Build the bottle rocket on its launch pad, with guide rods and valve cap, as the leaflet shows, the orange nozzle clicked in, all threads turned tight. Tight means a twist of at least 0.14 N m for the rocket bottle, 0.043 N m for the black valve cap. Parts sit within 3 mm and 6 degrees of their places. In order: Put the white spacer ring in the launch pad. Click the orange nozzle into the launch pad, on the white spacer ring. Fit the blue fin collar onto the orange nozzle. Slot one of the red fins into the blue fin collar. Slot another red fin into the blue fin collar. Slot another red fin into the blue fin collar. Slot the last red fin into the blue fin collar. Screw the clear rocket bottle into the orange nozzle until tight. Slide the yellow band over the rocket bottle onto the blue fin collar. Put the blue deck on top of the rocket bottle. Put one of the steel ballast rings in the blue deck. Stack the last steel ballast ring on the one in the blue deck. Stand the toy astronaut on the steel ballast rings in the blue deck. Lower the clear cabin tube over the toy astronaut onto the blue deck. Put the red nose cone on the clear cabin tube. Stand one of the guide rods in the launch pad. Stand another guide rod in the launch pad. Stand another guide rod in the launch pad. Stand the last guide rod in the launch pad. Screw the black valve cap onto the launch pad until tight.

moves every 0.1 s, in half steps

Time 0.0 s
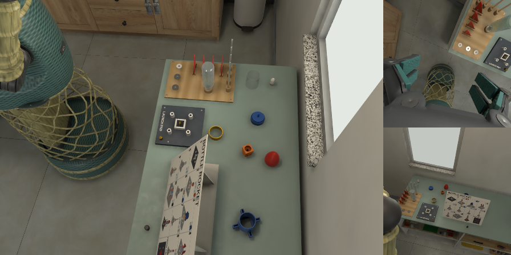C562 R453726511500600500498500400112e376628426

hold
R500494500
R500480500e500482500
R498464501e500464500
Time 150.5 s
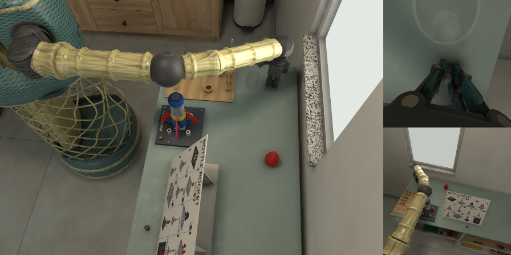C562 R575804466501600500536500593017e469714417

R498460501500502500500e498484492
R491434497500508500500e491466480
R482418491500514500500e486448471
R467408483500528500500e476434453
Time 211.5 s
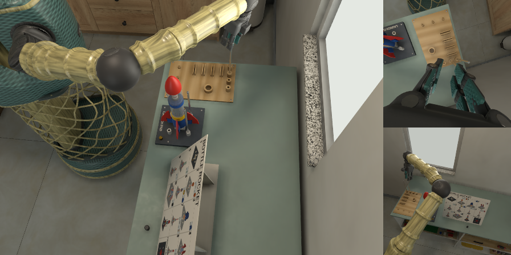C562 R526741472486598513567500574029e443670384

R532522540500524500500e524506536
R518530522500514500500
R507530508
R500522500
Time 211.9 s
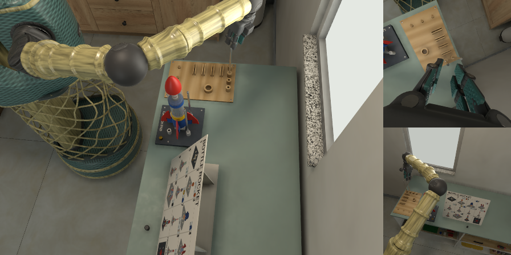C562 R530747476486598514573500568029e447672389

R498510501
R498504501
hold
hold
hold
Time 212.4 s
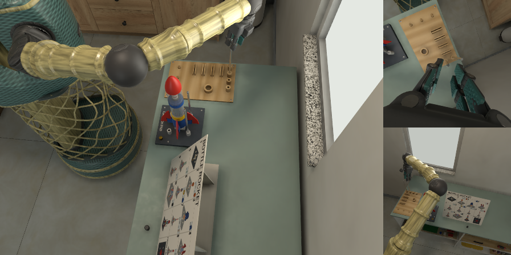C562 R530748476486598515573500568029e447672389

R500510500
R501524502
R501538502
R500544500
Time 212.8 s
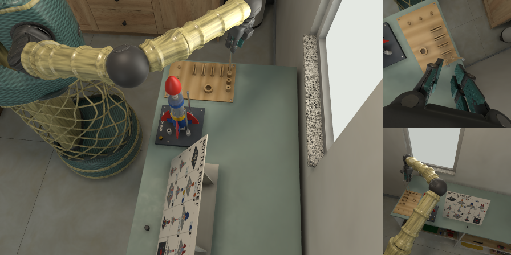C562 R530752476486598515573500568029e448674389

R500542500
R500534500
R501522502
R499514503
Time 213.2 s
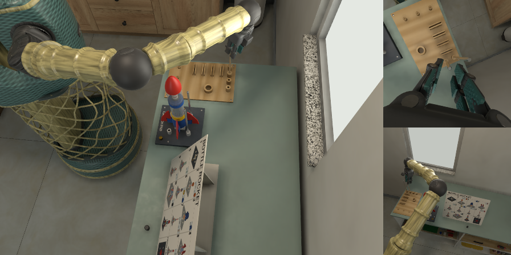C562 R530761476486598515573500568029e450677389

R498506501
hold
R498500501500500500471
hold
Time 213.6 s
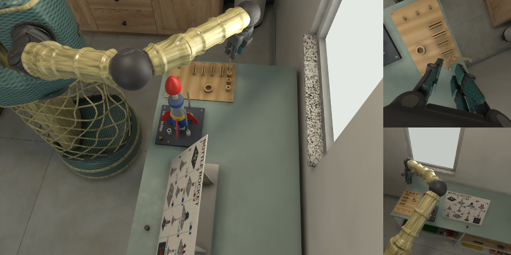C562 R530762476486598515573500568028e450677389

hold
hold
hold
hold
R501484502e496500495
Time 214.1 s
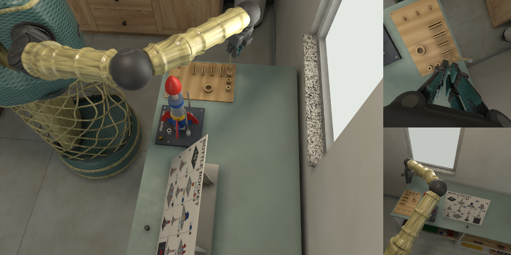C562 R530762476486598515573500568007e450677389

R501468502
R500462500
R496460499
R486454496499504498500
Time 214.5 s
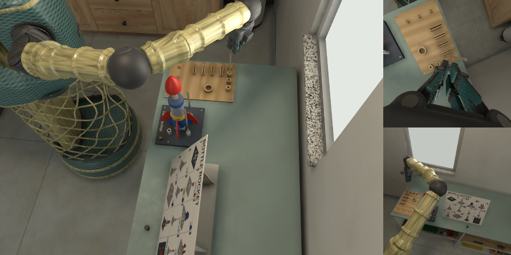C562 R530754476487598515573500568007e448674389

R473452488499510498500
R444458476498520501500e457474451
R419464465498528501500e440472431
R407468459498530501500e429472424
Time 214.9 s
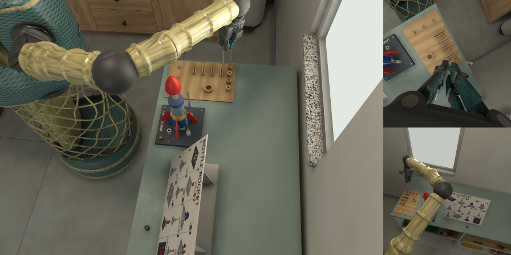C562 R519746471490598515582499557007e439668379

R404470458498532501500e425474426
R405472460498532501500e424480428
R405472460498534501500e422486429
R404472458498534501500e421492431
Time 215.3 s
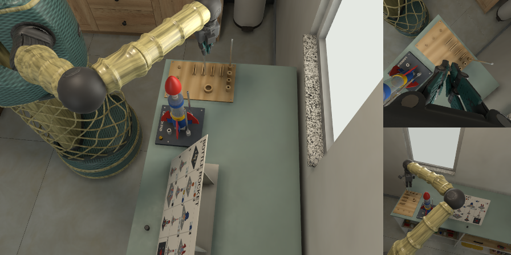C562 R498739461495599517594499535007e421664362

R404470458499532503500e421500433
R404472458499532503500e420506436
R407472459499534503500e418512436
R406472457499534503500e418524436
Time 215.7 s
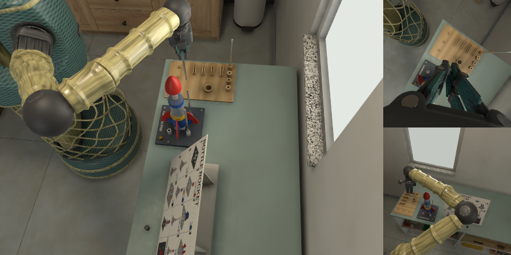C562 R477733452500599517599498510007e403665347

R407470455501532502500
R416470443501532502500
R430472428501534502500
R457474415501532502500e433590438
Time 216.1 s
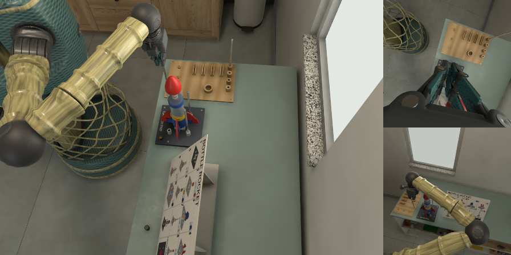C562 R459726439505598518599498484007e384677332

R482478407501528502500e457614447
R499480401501526502500e474624458
R508482396501524502500e477618468
R509492398499522503500e480604477
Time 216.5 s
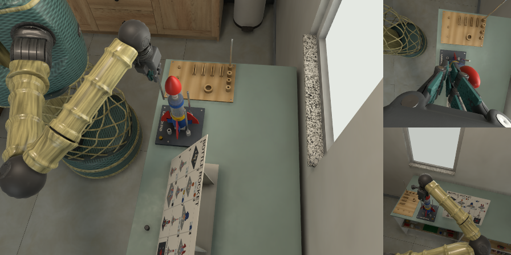C562 R457722420508598519594499467007e376704322

R509508406498522501500e475588483
R508544434498516501500
R503578465500508500500
R501592489
